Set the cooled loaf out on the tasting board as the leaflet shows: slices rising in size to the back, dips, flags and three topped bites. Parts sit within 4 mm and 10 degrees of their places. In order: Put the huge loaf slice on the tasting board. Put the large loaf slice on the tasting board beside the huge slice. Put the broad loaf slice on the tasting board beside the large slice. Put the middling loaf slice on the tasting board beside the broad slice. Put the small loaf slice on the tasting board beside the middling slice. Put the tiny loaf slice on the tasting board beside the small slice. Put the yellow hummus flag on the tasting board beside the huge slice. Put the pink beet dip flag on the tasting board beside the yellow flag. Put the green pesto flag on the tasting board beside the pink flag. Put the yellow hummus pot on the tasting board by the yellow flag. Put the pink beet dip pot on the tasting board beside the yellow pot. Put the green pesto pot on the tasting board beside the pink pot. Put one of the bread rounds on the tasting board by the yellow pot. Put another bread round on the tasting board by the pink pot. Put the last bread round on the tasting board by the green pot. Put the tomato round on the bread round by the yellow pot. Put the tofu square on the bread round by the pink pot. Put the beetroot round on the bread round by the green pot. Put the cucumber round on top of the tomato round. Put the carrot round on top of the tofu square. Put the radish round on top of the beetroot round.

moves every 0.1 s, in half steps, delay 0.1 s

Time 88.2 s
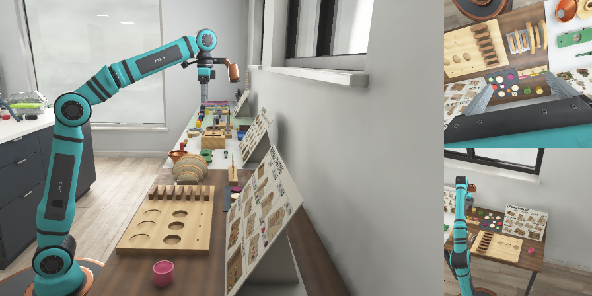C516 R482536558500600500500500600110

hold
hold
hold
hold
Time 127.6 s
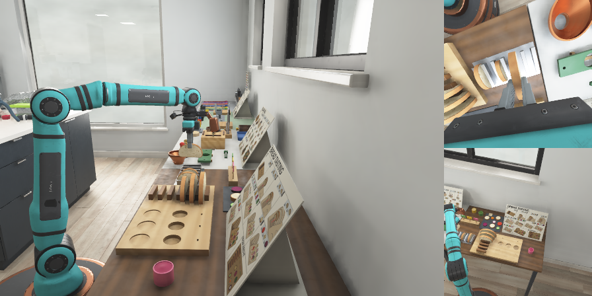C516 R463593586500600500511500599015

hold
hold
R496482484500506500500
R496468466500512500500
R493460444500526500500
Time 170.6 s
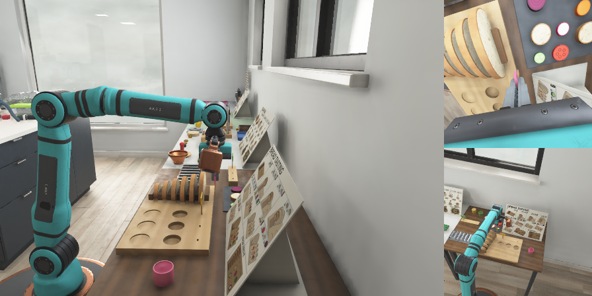C516 R493599490500600501600500499003

R457506362
R457508366
R459512374
R467518396
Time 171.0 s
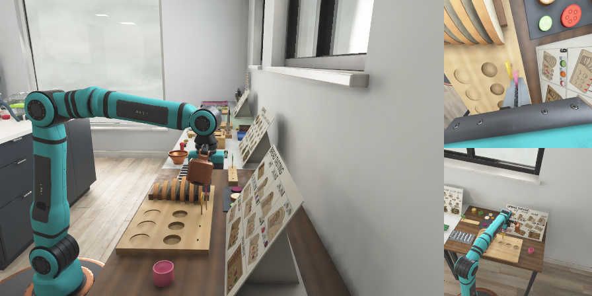C516 R486600469500600501600500499003

R475522424
R485518456
R492510478
hold
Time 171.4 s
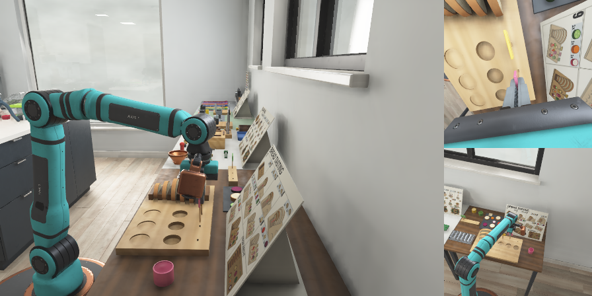C516 R484603459500600500600500499003

hold
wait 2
R498500502
R498504502
R498514502
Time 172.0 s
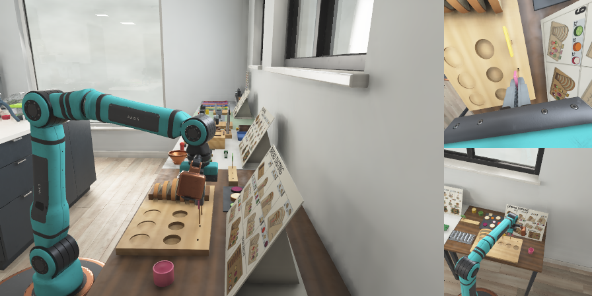C516 R484604458500600500600500499003

R498520502
R498524502
R498524502
R498520502
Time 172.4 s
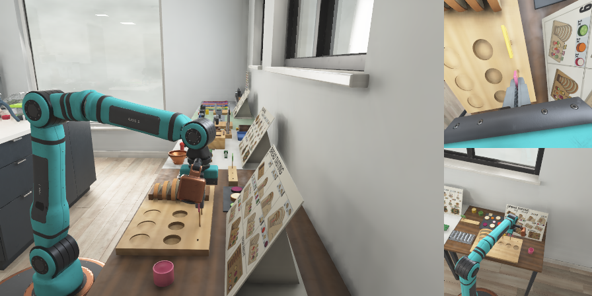C516 R484607459500600500600500499003

R498518502
hold
hold
hold
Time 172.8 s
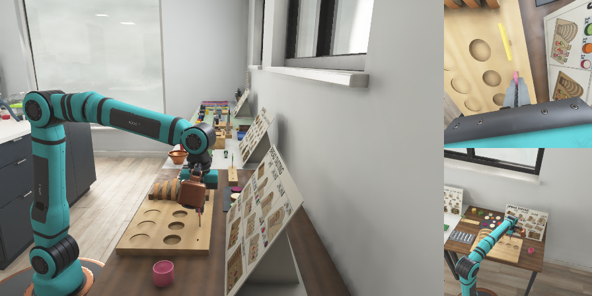C516 R484610459500600500600500499003

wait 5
R496496502
hold
hold
R498498502500498500523
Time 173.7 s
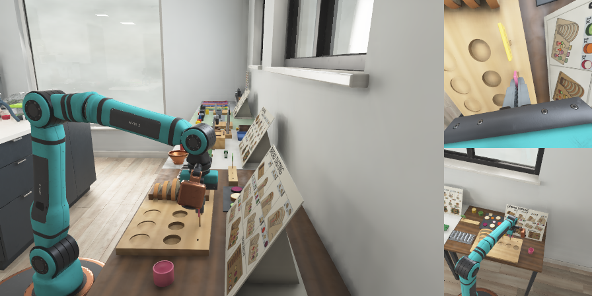C516 R484610459500600500600500499003

R498498502
hold
hold
R498484502
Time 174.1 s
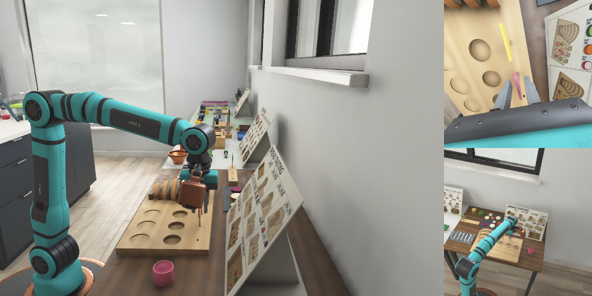C516 R484611459500600500600500499026

R498464502
R500442518
R506430544
R514430576
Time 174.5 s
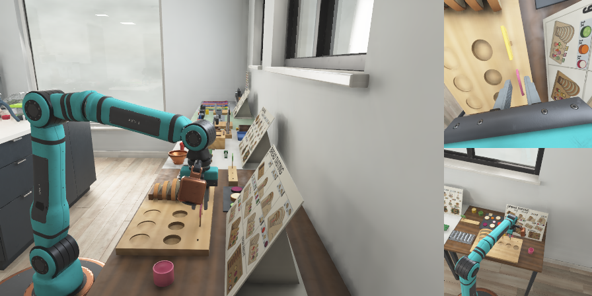C516 R484605460500600500600500499026

R521440604
R525452624
R527464634
R527472640
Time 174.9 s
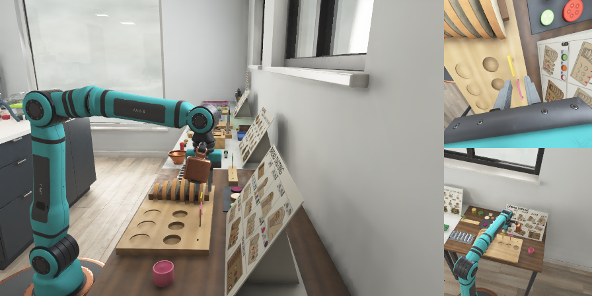C516 R487596476500600499600500499026

R527480642
R527484644
R527488642
R529490642
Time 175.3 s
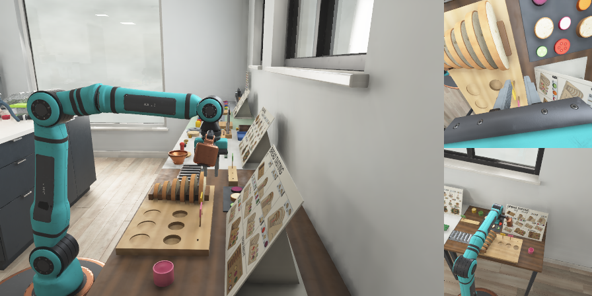C516 R492593498500600499600500499026

R529494642
R529494644
R529498644
R529498644
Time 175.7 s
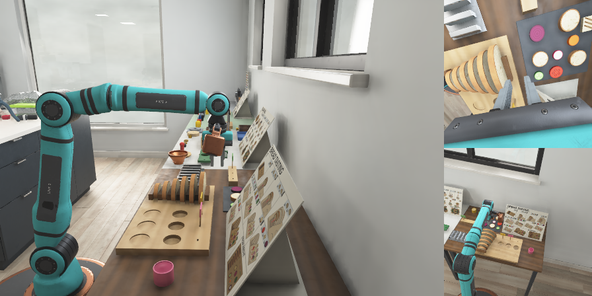C516 R497592521499600499600501499026

R529498644
R529500644
R527498642
R527500642502498500500
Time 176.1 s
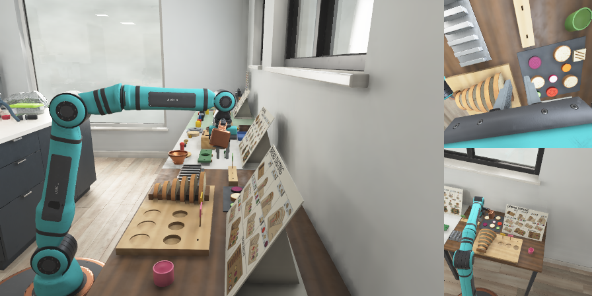C516 R502592543500600499600500499026

R527500642
R529502642
R530502642
R530502640
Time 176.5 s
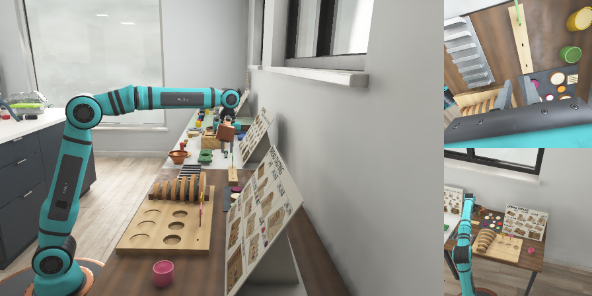C516 R507592566499600499600501500026

R528504636
R524506620
R518508598
R512508566
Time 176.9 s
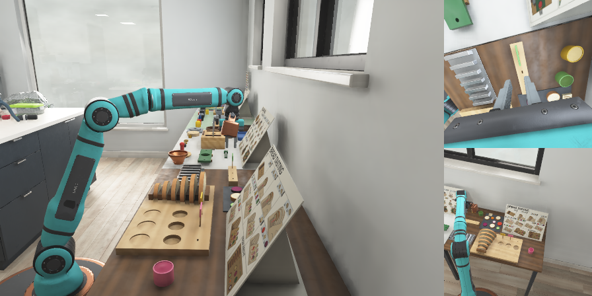C516 R512594587499600499600501500026

R506506536
hold
hold
hold
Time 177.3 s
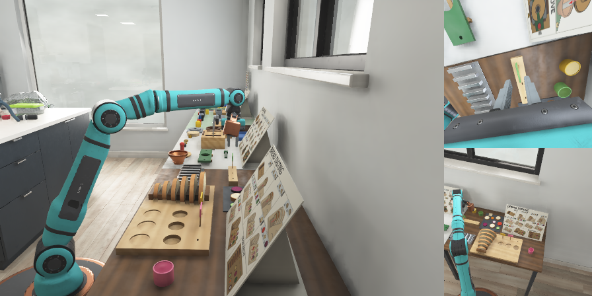C516 R513595594500600500600500500026

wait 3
R498498496
R498498494
hold
hold
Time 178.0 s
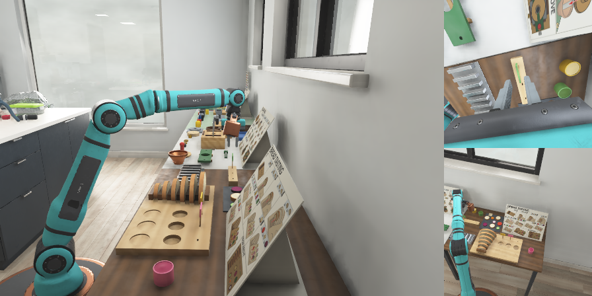C516 R513595593499600500600501500026

R500496498
hold
hold
R498522500
R498546500500502498500
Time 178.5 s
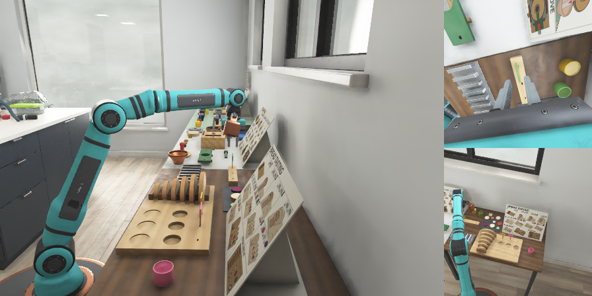C516 R513595593500600500600500500026

R498566500
R498568500
R498560500
R498548500
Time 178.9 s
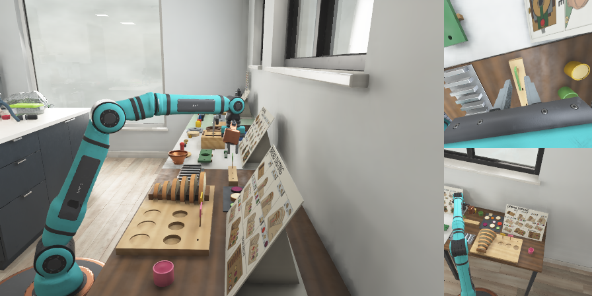C516 R513606593500600500600500499026

R498530498
R498514498
hold
hold
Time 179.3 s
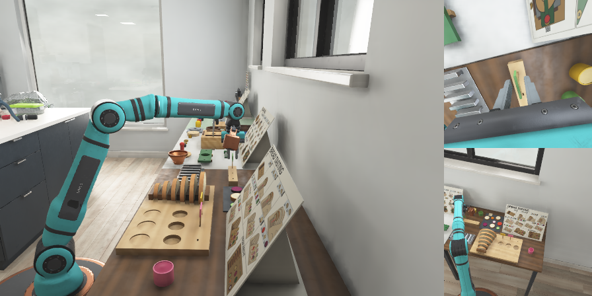C516 R513610593500600500600500499026

hold
R498498498500500500474
hold
hold
hold
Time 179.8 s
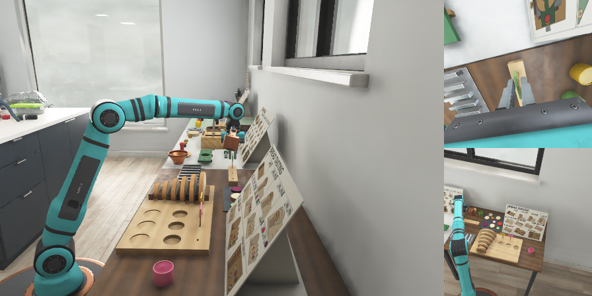C516 R513610593500600500600500499004

R498492500
R498476500
R498452500
R498422498
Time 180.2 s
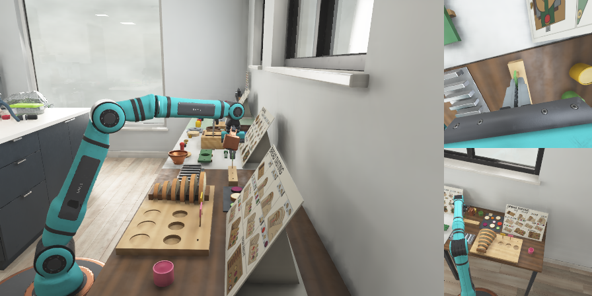C516 R513609593500600500600500499003

R498400496
R496398486
R496408478
R496438478
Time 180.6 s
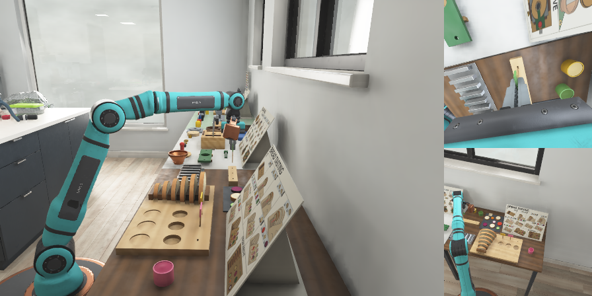C516 R513595593500600500600500499003

R496464486
hold
hold
hold
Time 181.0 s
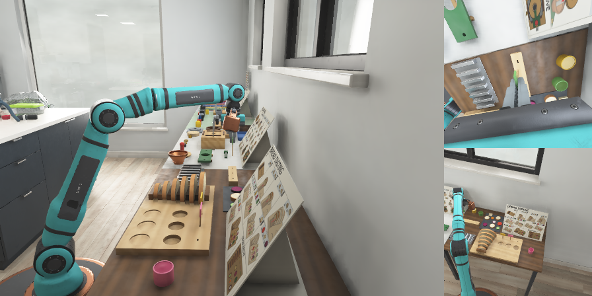C516 R513589590500600500600500499003

hold
R496478484
R492460466
R486448428
R477448396
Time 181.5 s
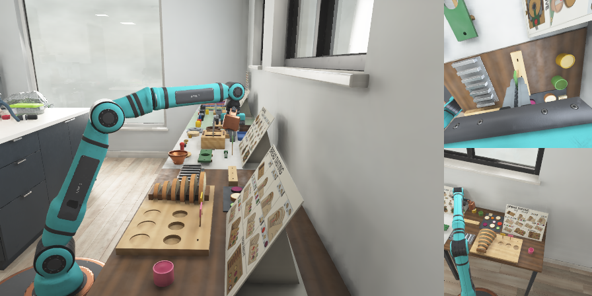C516 R512585588500600500600500499003

R473458370
R471466358
R469474354
R469480352
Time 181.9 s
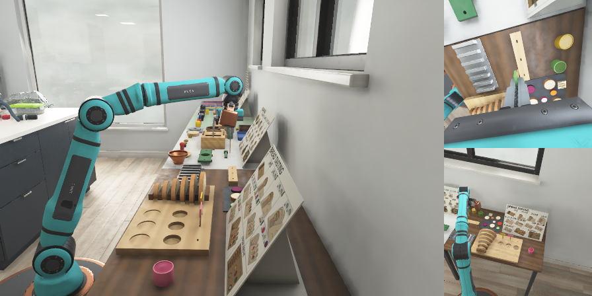C516 R508579568500600500600500499003

R469484350
R469488350
R469490348
R469492350
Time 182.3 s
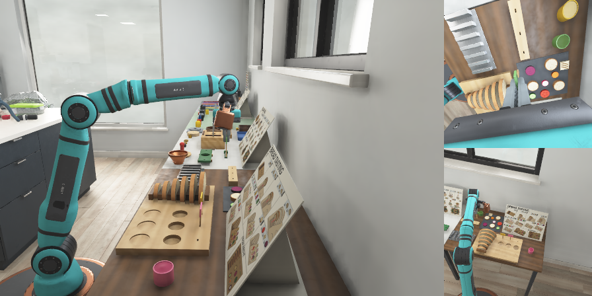C516 R504577544500600501600500499003

R469494350
R467494350
R467498350
R468498350
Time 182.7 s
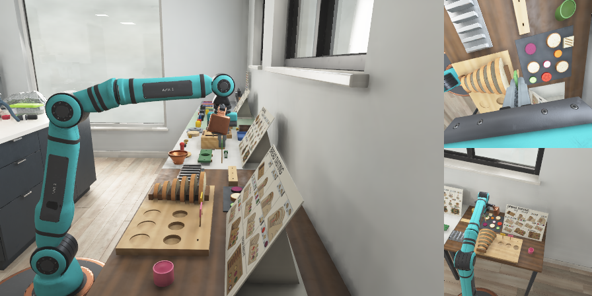C516 R499576520500600501600500499003

R467500350
R470502350
R469506350
R469510350
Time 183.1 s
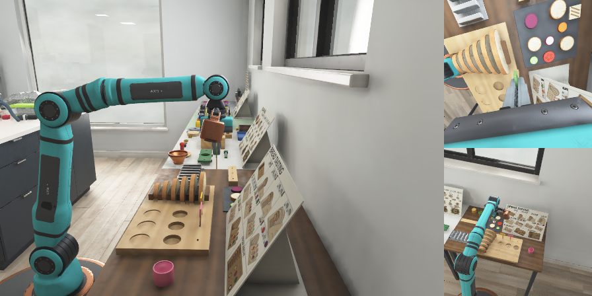C516 R494577496500600501600500499003

R469514352
R468520352
R468526354
R469534356
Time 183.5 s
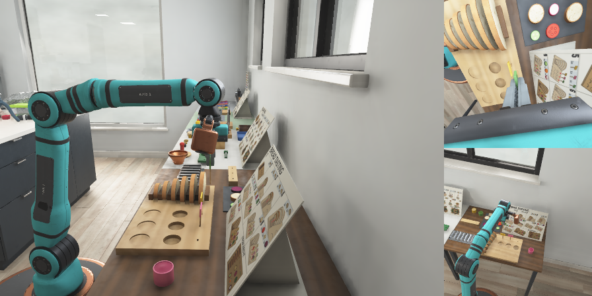C516 R490580472500600501600500499003

R472544360
R472558366
R476578382
R478592402
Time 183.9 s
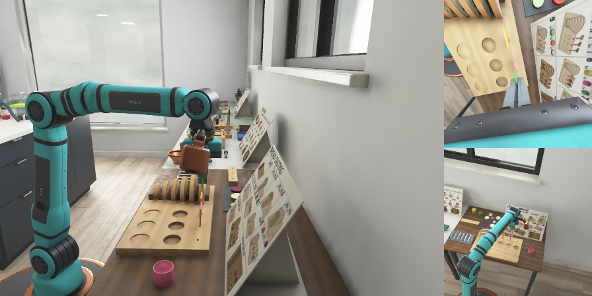C516 R486587450500600501600500499003

R486592432
R490578460
R494550482
R496524494
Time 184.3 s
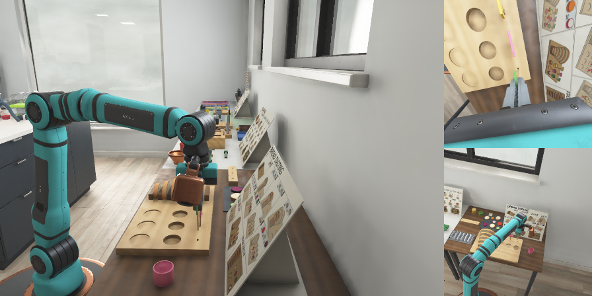C516 R484601439500600500600500499003

hold
hold
hold
hold
hold
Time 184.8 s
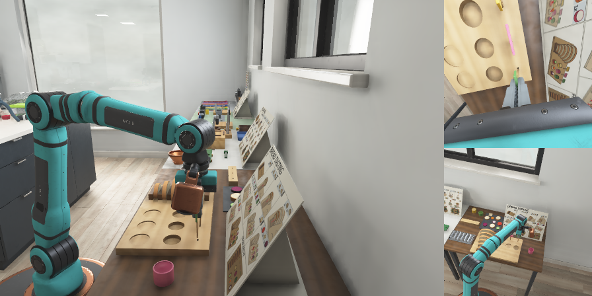C516 R483604439500600500600500499003

R498496502
R498496504
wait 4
R496502502
R496508502
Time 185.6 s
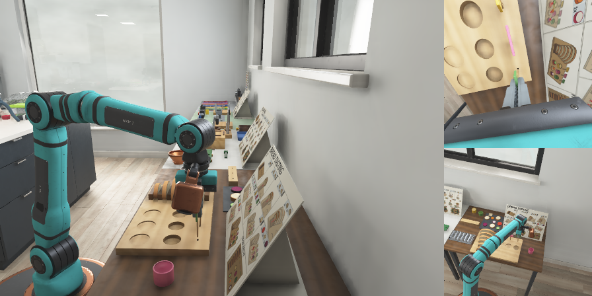C516 R483603439500600500600500499003

R496516502
R498520500
R498524500
R498524500
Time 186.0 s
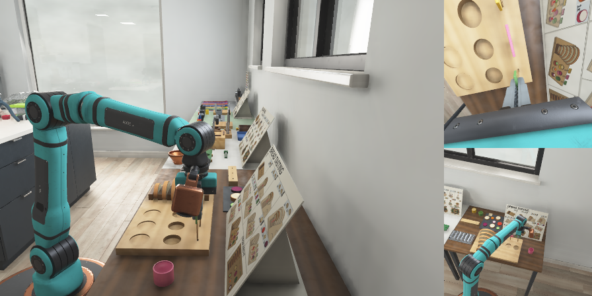C516 R483606439500600500600500499003

R496522502
R496518502
hold
hold
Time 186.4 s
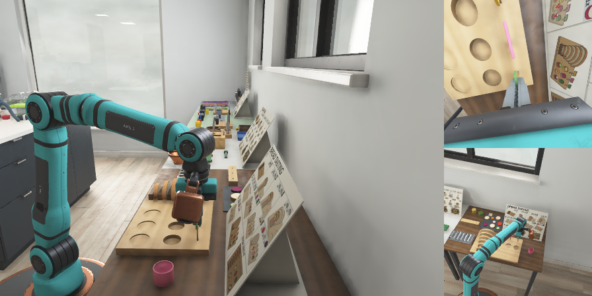C516 R483610439500600500600500499003

hold
hold
R498498500500500502540
R498498500500500502540
